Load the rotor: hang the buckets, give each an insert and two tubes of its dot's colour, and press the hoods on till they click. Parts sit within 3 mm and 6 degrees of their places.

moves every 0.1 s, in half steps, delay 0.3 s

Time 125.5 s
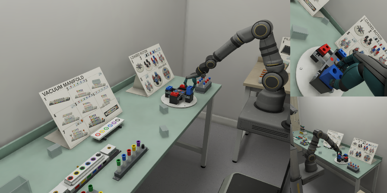C526 R566661600497600502415497553023t512522604i520557606m505557605e642563558

hold
hold
R500500500
hold
hold
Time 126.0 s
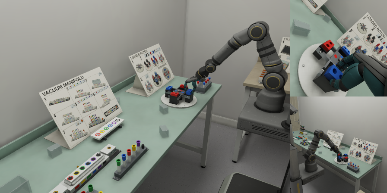C526 R566666600497600502415497553023t511521604i520557606m505557605e638564558

hold
Rt501505499i500497499m500498499
Rt501500500i500500501m500499500
Rt500499500i500501500m500501500
Rt500499500i500502500m500502500
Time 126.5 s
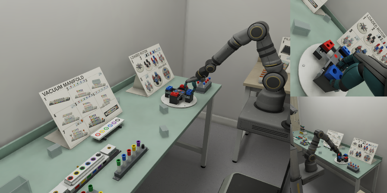C526 R566666599497600502415497553023t511521604i520557606m505557605e638564558

Rt500498500i500502499m500503500
Rt500497500i500503500m500503500
Rt500496500i500505500m500504500
Rt500498500i500504500m500502500
Rt501499500
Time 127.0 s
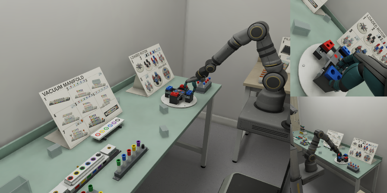C526 R566666600497600502415497553028t512519604i520559606m505559606e638564558

Ri500500499
hold
hold
R500492500
R500482500
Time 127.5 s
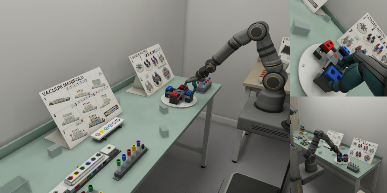C526 R566666600497600502415497553034t512516604i520563606m505563606e638564558

R503464505500498500500
R507442516500494500500
R513428525500488500500
R519420538500480500500
R523422547498472500500e577498544
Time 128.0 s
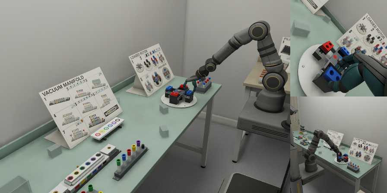C526 R566664599497600502415497553034t512516604i520563605m505563606e640564558

R522428551498470500500e565504540
R521442547498472502500e551506533
R515460536500478502500e536508525
R510478522e521506516
hold
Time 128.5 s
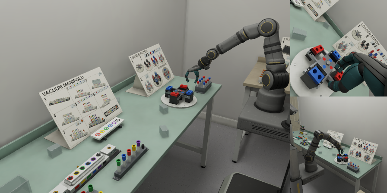C526 R570649607498600501409498541034t512516604i520563605m505563606e654562565

hold
hold
R500500500
hold
hold
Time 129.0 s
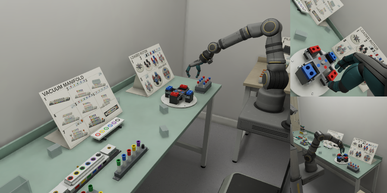C526 R572644611497600501405497532034t512516604i520563605m505563606e659563568

hold
R501500506500500498500
R508502520497498495500
R516508540493492493500e493512525
R529516561490486490500e488520538
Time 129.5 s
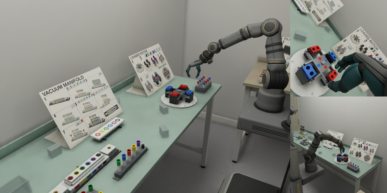C526 R572644611497600501405497532034t512516604i520563605m505563606e659563568

R539524579486478489500e480528549
R547530591486470489500e474540558
R552536596485460493500e465548560
R553536594490452498500e458554559
R548532587497446504500e451556553
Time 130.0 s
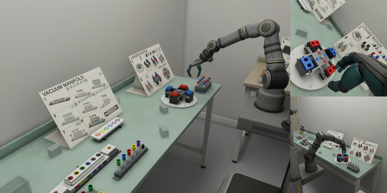C526 R576646619502600496404503526034t512516604i520563605m505563606e657566573

R540524577504442509500e450556545
R530516565510442512500e450552537
R520508551514446513500e456546528
R511502537514454511500e464536517
R506500522511468508500e476526509
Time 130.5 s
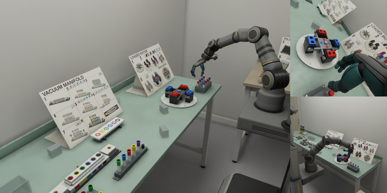C526 R586653637506599491400505494034t512516604i520563605m505563606e649576585

hold
hold
hold
hold
hold
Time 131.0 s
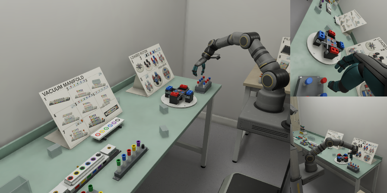C526 R588654645500600500406500465034t512516604i520563605m505563606e642584589

hold
hold
hold
hold
hold
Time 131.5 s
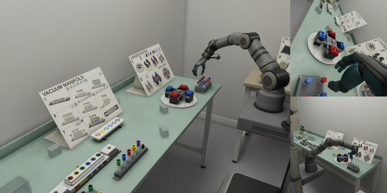C526 R588654645500600500407500464034t512516604i520563605m505563606e642584589

Rt500502500i500498500m500496499
Rt500505500i500496500m500494499
Rm500495500
Rt500504500i500496500
Ri500499500m500499500
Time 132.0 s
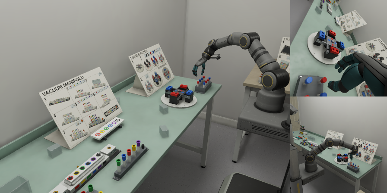C526 R588654645500600500407500465033t512517604i520562605m505562605e642584589

Rt501506499i500497500m500497499
Rt501500500i500501500m500499500
R500506502t500503500i500498500m500498500
R500514500500498500500t500498500i500499500m500501500
R500528500
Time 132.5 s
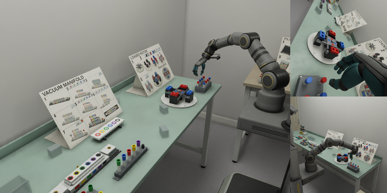C526 R588654645500600500407500465022t513523604i520558605m505556605e642584589

R500538500t500498500
R500548500
R500554500
R500554500
R500552500
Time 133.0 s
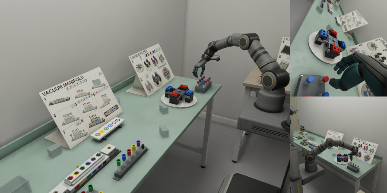C526 R588657645500600500407500464021t513522604i520556605m505556605e642585590

R500542500
R500530500
R500518500
hold
hold
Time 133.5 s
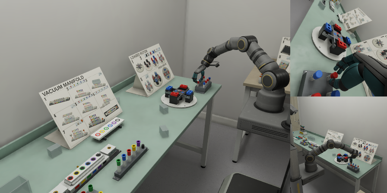C526 R588668645500600500407500464022t513522604i520556605m505556605e641589592

hold
hold
hold
Rt500504500i500496500m500496500
hold
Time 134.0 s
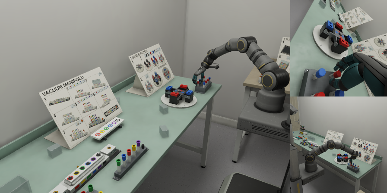C526 R588670645500600500407500464022t513522604i520556605m505556605e641590593

Ri500496500m500496500
Rt500503500i500496500m500496500
Rt500503500i500496500m500496500
Ri500496500m500496500
Rt499503500i500496500m500495500
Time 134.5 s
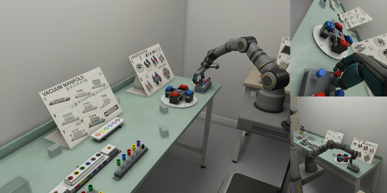C526 R588670645500600500407500464015t513526604i520552605m505553605e641590593

Rt499498500i500495500m500495500
Rt500502500i499499500m500500499
Rt501507498i499499499m500499498
R500492500t501506498i499501499m500500499
R500478500t501506499i500498500m500498500
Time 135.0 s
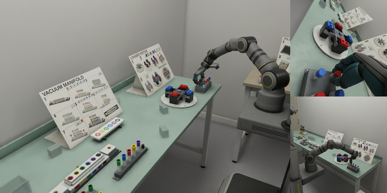C526 R588670645500600500407500464008t513527605i520547606m505547606e641590593

R498450500t500504499i500497499
R496416497
R485388485500494500500
R468374467500488500500
R440384441500478500500m500497499
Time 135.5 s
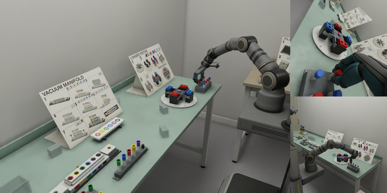C526 R588667645500600500407500464006t513529604i520548606m506548605e641589592

R415406416500468500500
R396438396500460500500t500504499
R384466385500456500500
R381488380500456500500
R380498378500454500500
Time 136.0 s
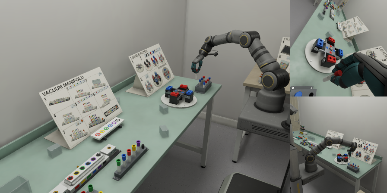C526 R581645637500600500411500455006t513529604i520547605m506547605e640581585

R382502378500454500500
R383502381500456500500
R393514393500460500500
R412532411500466502500
R437544436500476502500
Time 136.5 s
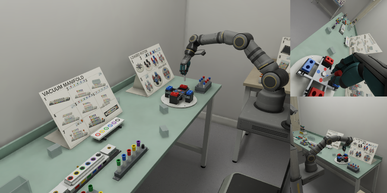C526 R557641613500600501430501429006t513529604i520547605m506547605e629583580

R463544462t501505499m499497498
R483532482500494500500
hold
hold
R502502502
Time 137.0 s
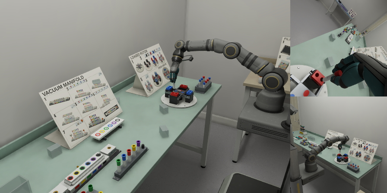C526 R540647596500600501447500415006t513529604i520547605m505547605e616595577

hold
hold
hold
hold
R502502500495500503500
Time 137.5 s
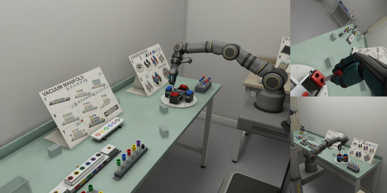C526 R539649595500600501448501415005t514529604i520547605m505547605e616596577

R504506501493500505500
R504516501
R504524501496500501500
R502530500t499505498m500498499
R502534500
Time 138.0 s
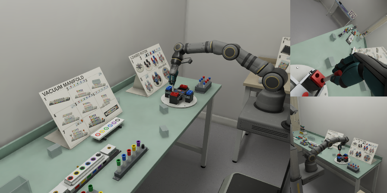C526 R539650595499600499448499415005t514529604i520547605m505547605e616596578

R500536500
R500536500
R500536500
R500532502
R502526502
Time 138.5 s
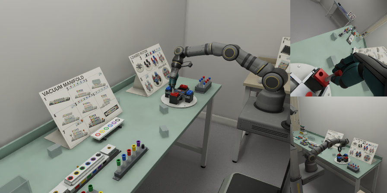C526 R539655595498600497448497415005t513529604i520547605m505547605e616597579

R502518500
hold
R500504500
hold
hold
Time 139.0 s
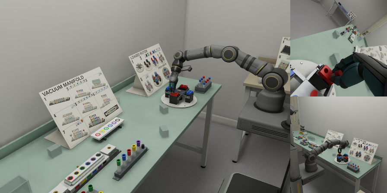C526 R539662595498600497448497415005t513529604i520547605m505547605e615600579

hold
hold
Rt500503499m500498499
Rt500501500i500499500m500499500
Rt500499500i500501500m500501500
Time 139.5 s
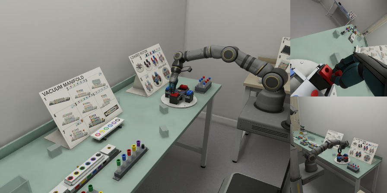C526 R539663595498600497448497415005t513529604i520547605m505547605e615600579

Rt500499500i500502500m500502500
Rt500498500i500502500m500502500
Rt500498500i500503500m500503500
Rt500495500i500507500m500507500
hold
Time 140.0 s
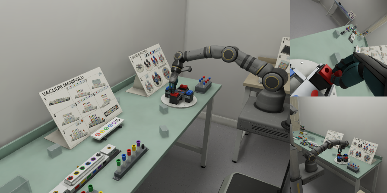C526 R539663595498600497448497415008t513528604i520548605m505548605e615600579

Rm500505500
Ri500502500
hold
hold
R500494500
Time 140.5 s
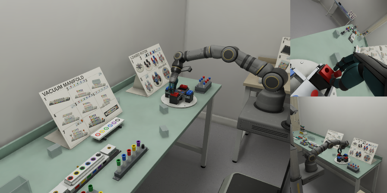C526 R539663595498600497448497415020t513523604i520555605m505556605e615600579

R502482500
R502466502e502486492
R509440508500502500500e508472491
R519422516500506500500e518456491
R544428535500516500500
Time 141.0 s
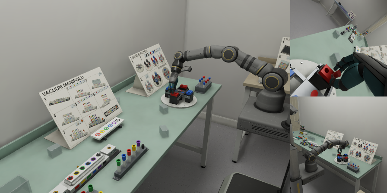C526 R539662595498600497448497415021t513523604i520556605m505557605e615600579

R572448557500526500500
R600472581500536500500
R621488598500542498500
R631496608500546498500
R635500609500546498500
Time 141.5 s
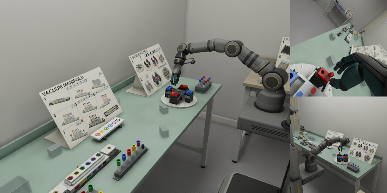C526 R545650600498600498442497419021t513523604i520556605m505557605e620590579

R635500611502548498500
R635502611500548498500
R635506611500548498500
R633516608500546498500
R623532600501542496500
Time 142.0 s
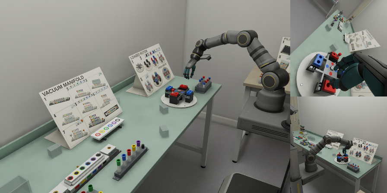C526 R570648621498600498420497441021t513523604i520556605m505557605e636578581

R607550587501538496500
R577570562500528498500
R551582541502518498500e506530530
R525582519
R511572508
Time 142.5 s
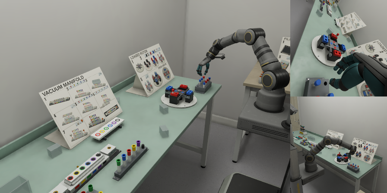C526 R596653642499600499405499469021t513523604i520556605m505557605e647578586

R502552502500502500500
R500536500
hold
hold
hold
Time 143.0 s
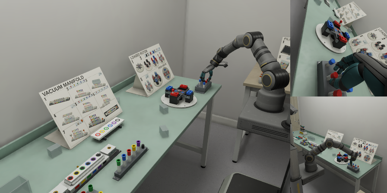C526 R603668647500600500403500476021t513523604i520556605m505557605e647583591

hold
Rt500504500i500496500m501496500
hold
Ri500496500m500495500
Rt500503500i500496500m500495500
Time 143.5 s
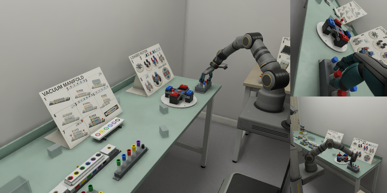C526 R603670647499600500403499477021t513523604i520556605m505557605e647584592

Ri500496500m500495500
Rt500503500i500496500m500495500
Rt500501500i500496500m500497500
Rt500498500i499495500m500501500
Ri499495500
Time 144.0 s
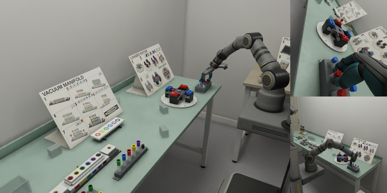C526 R603670647499600500403499477010t513527604i520550605m506550605e647584592

Rt500504499i499499499m500497499
Rt500506499
R500500502
R500492502t500504499i500499499
R500480500
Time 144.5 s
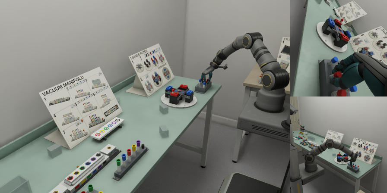C526 R603670647499600500403499477009t513526604i520546606m506549605e647584592

R498452500
R496420497500498500500m499497499
R486394487500494500500
R469378471500488500500
R443384448500478500500
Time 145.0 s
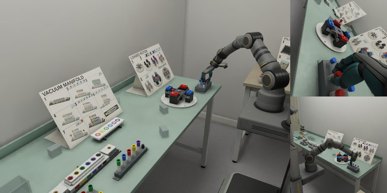C526 R603668647499600500403499477007t513528604i520546605m506548606e647583591

R418404422500468500500
R399434404500460500500
R387464392500456498500
R380486386500454500500
R378496386500454500500
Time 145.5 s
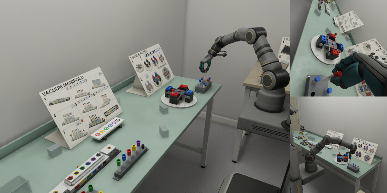C526 R595646641499600500406499467007t513528604i520546604m505547606e647575583

R378500386500454500500
R378500386500454500500
R380502386500454500500
R382502389500454500500m500497498
R396514400500458500500
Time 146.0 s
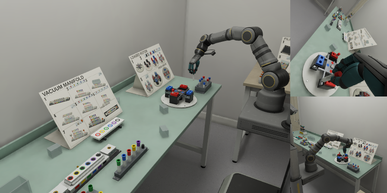C526 R571641618500600500421500439007t513528604i520546604m505547606e638574578

R413532417500466500500
R440544443500478502500t499504499m500497498
R464544466500486502500m500496498
R485532485t499505499
Rt500505499
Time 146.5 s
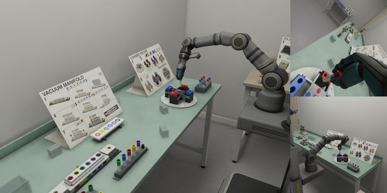C526 R549643596500600501443501418006t513528604i520546604m505547605e624583576

R500506500
hold
hold
hold
hold
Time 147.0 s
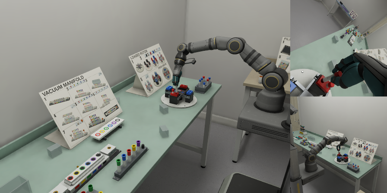C526 R544649592500600500448500414006t512528604i520546604m505547605e620587576

hold
hold
R502502500
R502508500500500502500
R504516501
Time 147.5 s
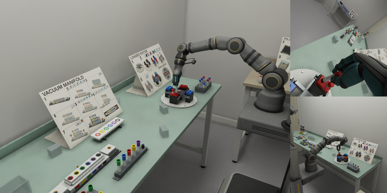C526 R544649592500600500448500415006t512528604i520546604m505547605e621587576

R502522500e496502497
R502528500
R500532500
R500534500
R500534500
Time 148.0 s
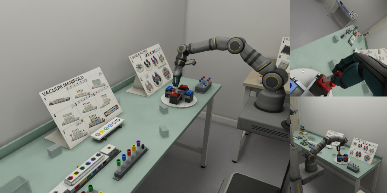C526 R544652592499600500448500415006t512528604i520546604m505547605e621587576

R500534500
R502532500
R502524500
R502518502
hold
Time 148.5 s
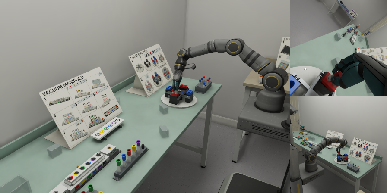C526 R544658592499600500448500415006t512528604i520546604m505547605e619589576

hold
R500500500
hold
hold
hold
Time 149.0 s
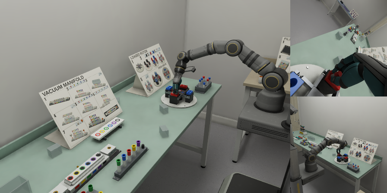C526 R544662592499600500448500415006t513528604i520546604m505547605e619590577

hold
hold
hold
hold
Rt500504499m500497499
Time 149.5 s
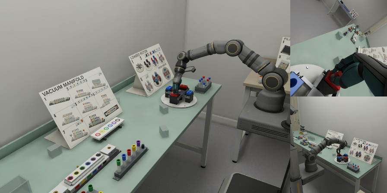C526 R544662592499600500448500415006t513528604i520546604m505547605e619590577

Rt500501500m500499500
Rt500499500i500501500m500501500
Rt500499500i500502500m500501500
Rt500498500i500503500m500502500
Rt500497500i500503500m500503500
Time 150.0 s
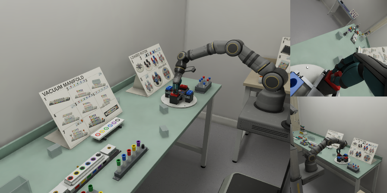C526 R544662592499600500448500415007t513528604i520546604m505548605e619590577

Rt500495500i500506501m500507500
Ri500506501
Rt500498500i500505501
Ri500503500m500502500
Ri500502500
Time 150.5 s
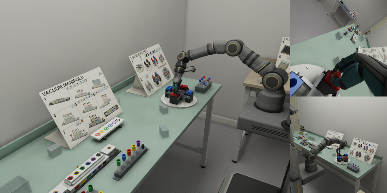C526 R544662592499600500448500415015t512524604i520551605m505552605e619590577

hold
R500494500
R500482500
R504462503500502502500
R512438511500508502500
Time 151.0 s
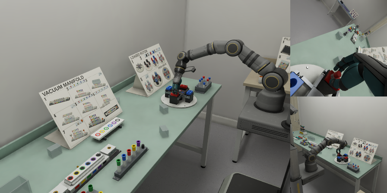C526 R544662592499600500448500415022t512522604i520556605m505556605e619590577

R526424524498520500500
R552432547498542500500
R578454571498566498500
R606478593498588500500
R624492606498602500500
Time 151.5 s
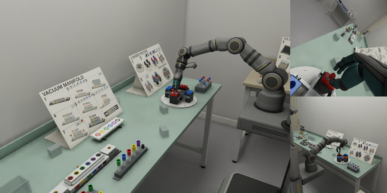C526 R546654593498600500445499417022t512522604i520556605m505556605e622586576

R632500614498610500500
R636502617498612498500
R635508619498612498500
R632516616498610498500
R621532608498602498500
